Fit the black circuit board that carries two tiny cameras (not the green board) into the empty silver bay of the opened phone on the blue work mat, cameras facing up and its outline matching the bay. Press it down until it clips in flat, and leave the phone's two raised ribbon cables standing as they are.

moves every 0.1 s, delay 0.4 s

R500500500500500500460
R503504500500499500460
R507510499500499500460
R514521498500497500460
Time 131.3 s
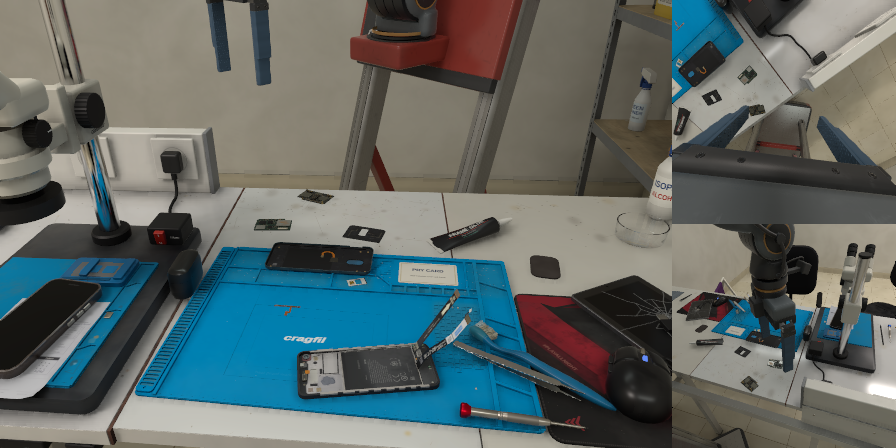C529 R452552493499600500437500578128e516419552

R520531497500495500470
R526540496500494500500
R530546495500494500500
R532549495500493500500
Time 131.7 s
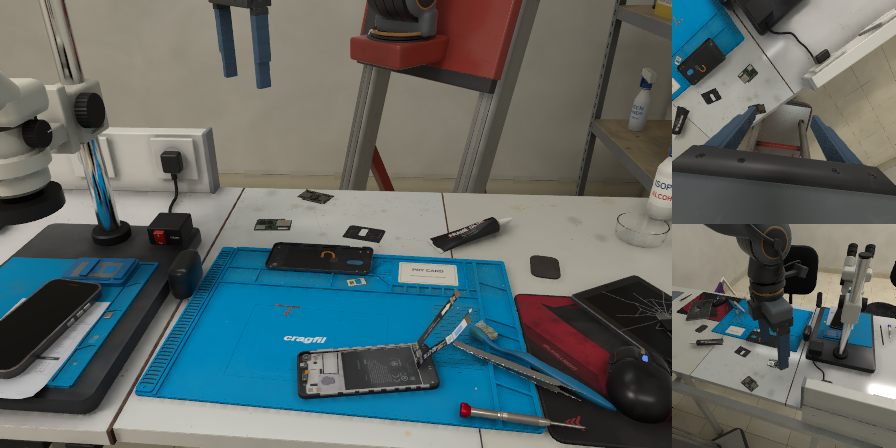C529 R455555493499600500436500577091e516419551

R532550495499493500500
R530548496499493499500
R527544497500493499500
R522537497500494500500
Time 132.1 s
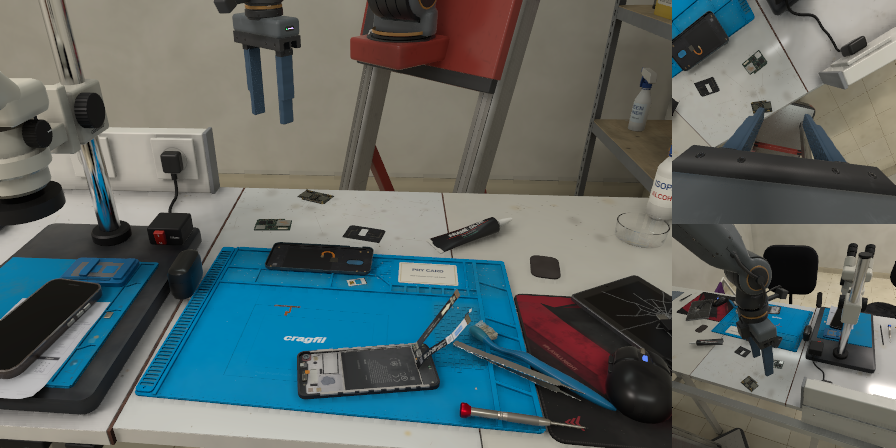C529 R466573491499600500429499571072e512421544

R518531497499494500500
R513524498
R509517499499498500500
R505509499500499500500
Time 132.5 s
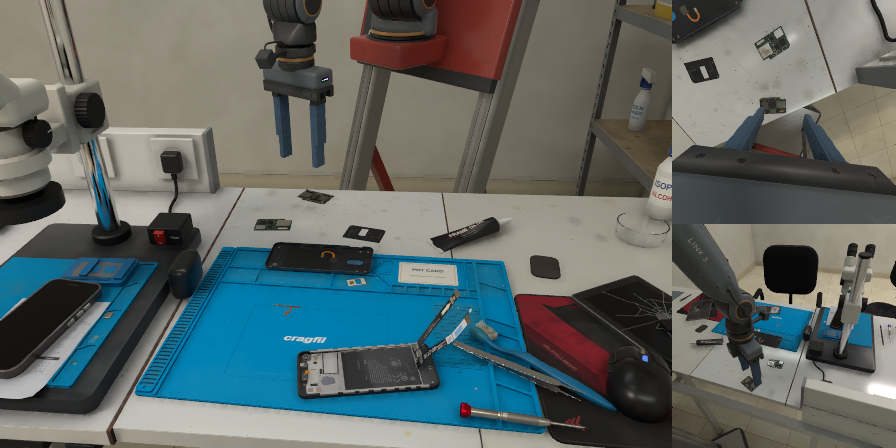C529 R479593489500600501422499563072e506426530

hold
hold
hold
hold
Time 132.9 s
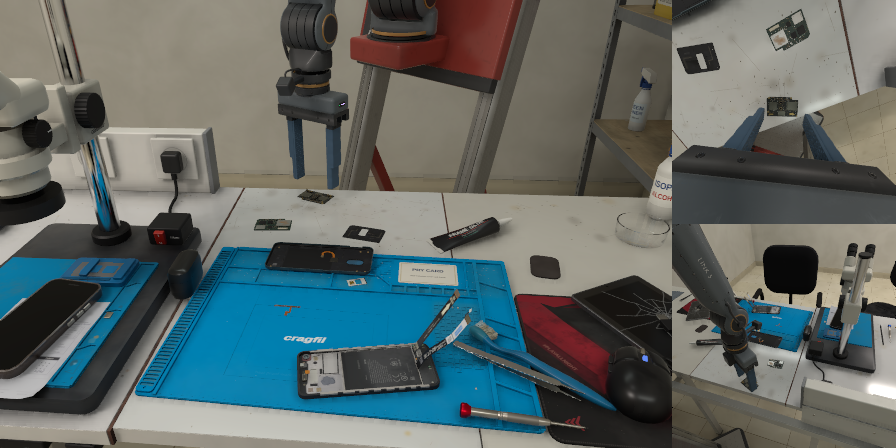C529 R484602489500600500419500559072e503431520

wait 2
R501504501
R502508502
R502510501
R501510500
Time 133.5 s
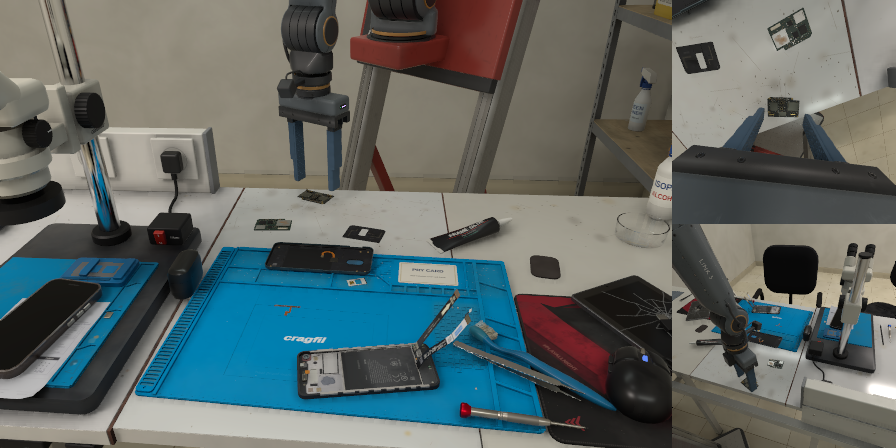C529 R484603488500600500419500559072e503432519

R500509500
R500506500
R500504500
R500503500
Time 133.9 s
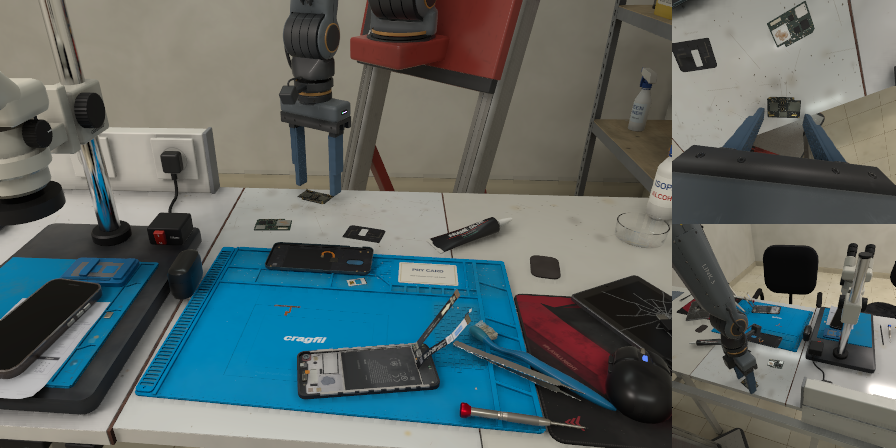C529 R484606489500600500419500559072e502434517

hold
hold
hold
hold
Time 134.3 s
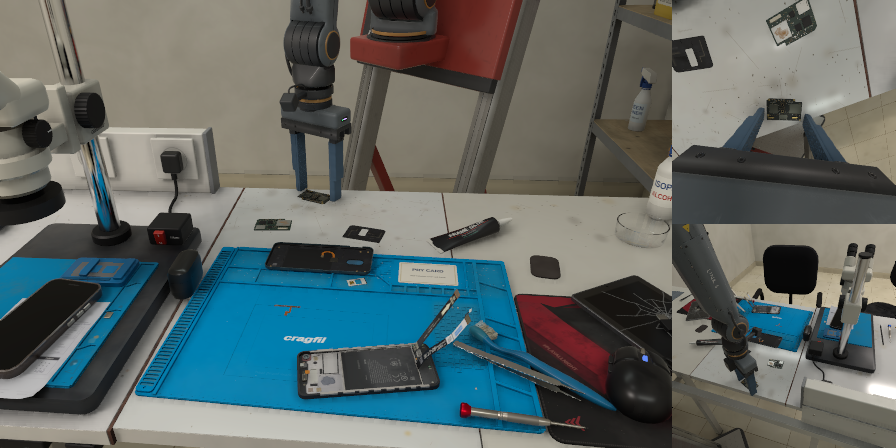C529 R485609489500600500419500559072e500436514

hold
R500500500
R500499500500501500497
hold
R501499501500500500500
hold
R500500501500500500497
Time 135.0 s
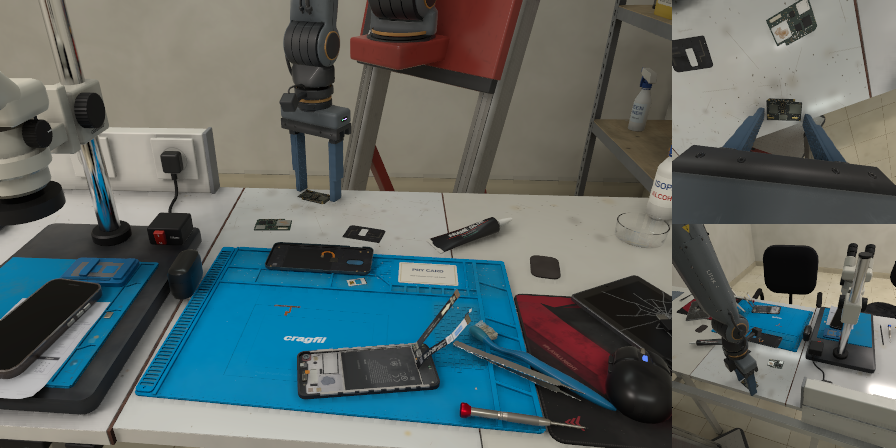C529 R484609489500600500419500559072e500436514

hold
R500500500500500500497
hold
R500499500500500500497
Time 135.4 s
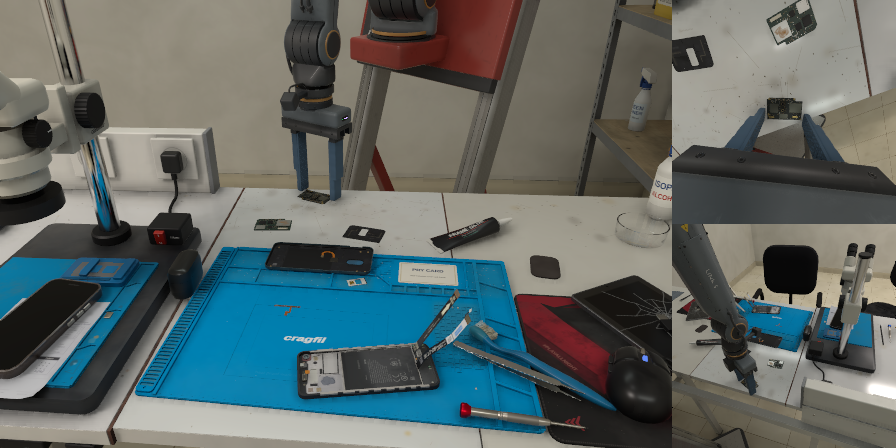C529 R485608489500600500419500559066e500435514

hold
R500500500500500500497
hold
hold
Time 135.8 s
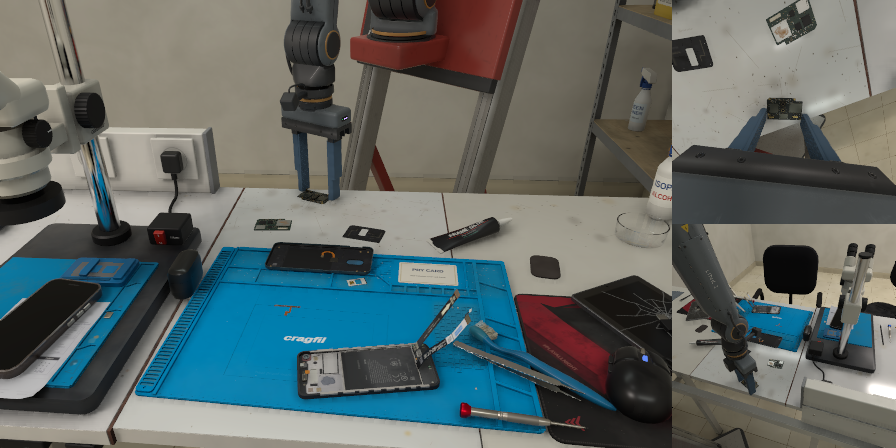C529 R485608489500600500419500559061e500435514

R500494500
R500486499
R500477493
R500472484500502500500
R500475469500505500500
R500483454500507500500
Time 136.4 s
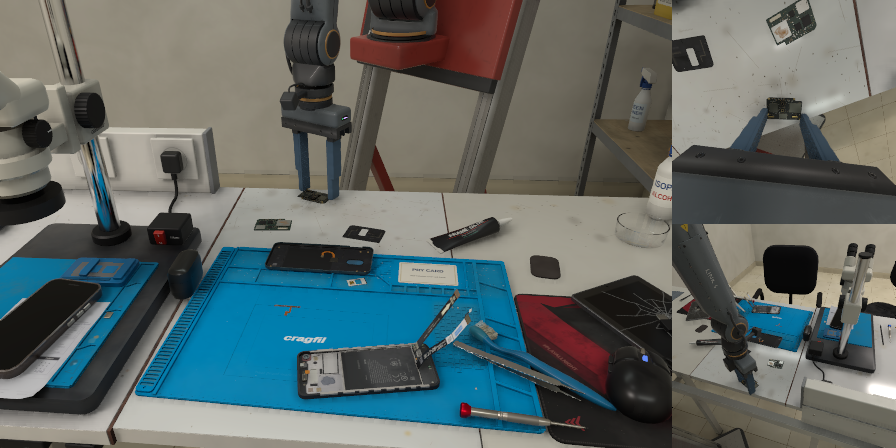C529 R485607489500600500419500559060e501435515

R501490445500510499500
R501494443500512499500
R501497441500514500500
R501498441500516500500
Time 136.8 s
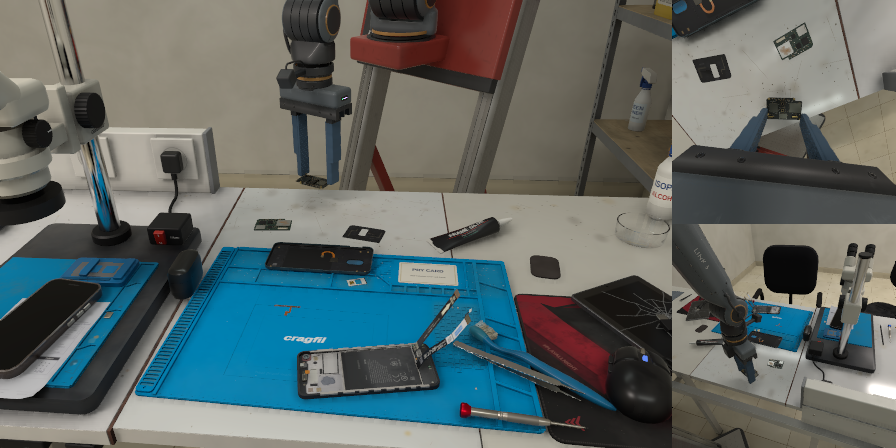C529 R485597482500600499421500562060e507430521

R501498441499517500500
R501499441499517500500
R501500442499517500500
R500500442499517500500
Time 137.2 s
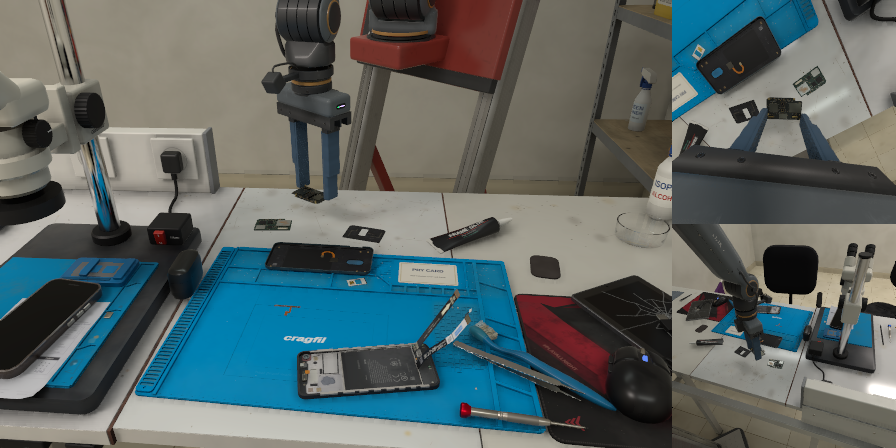C529 R485594458500600500433500574060e508434512

R501500441499517500500
R501500442499517500500
R501501445499517500500
R501501448499516500500
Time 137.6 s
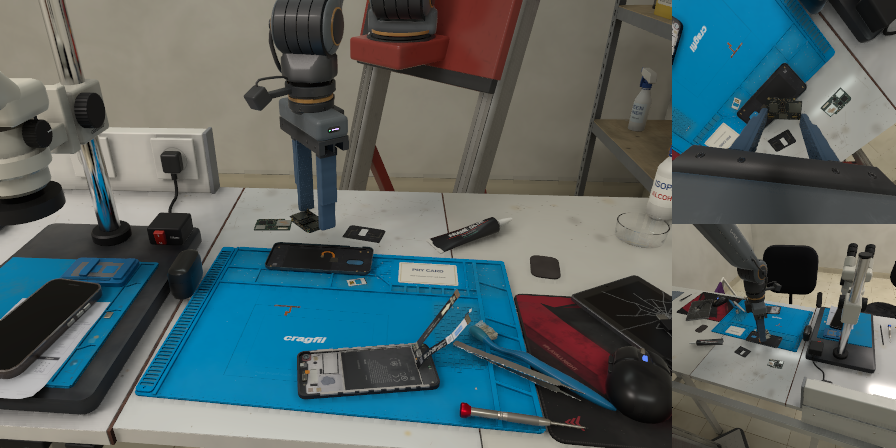C529 R486593433500600501454499589060e509443499

R500501453499514500500
R500500459499512500500
R501501467499510500500
R501502473499508500500
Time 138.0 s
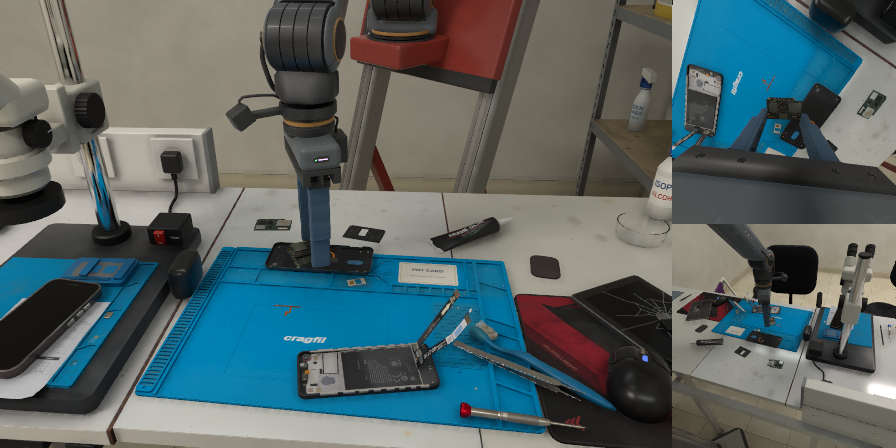C529 R487593408500600501479499598060e509455487

R500502480499505500500
R499502486
R500501493
hold
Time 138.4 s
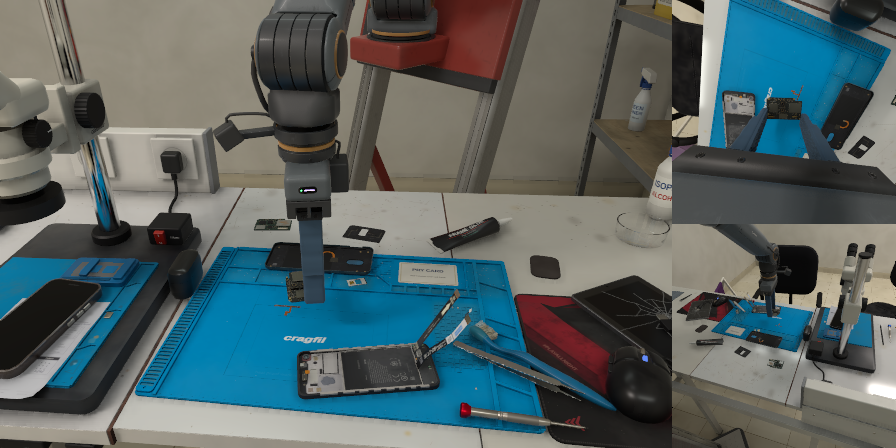C529 R487594390500600501497499600060e509468478

hold
hold
hold
hold
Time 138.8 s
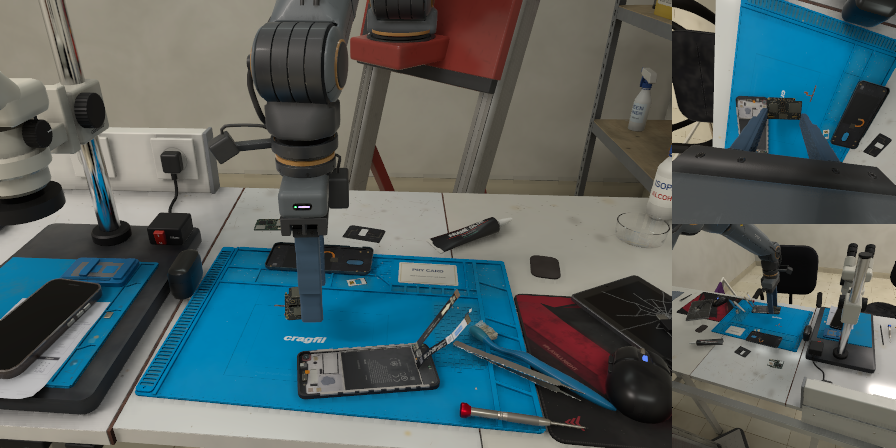C529 R487595384501600500502500600060e509473474

hold
R502502492
R505505484
R509510477500501500500
R510511473
R510512472500501500500
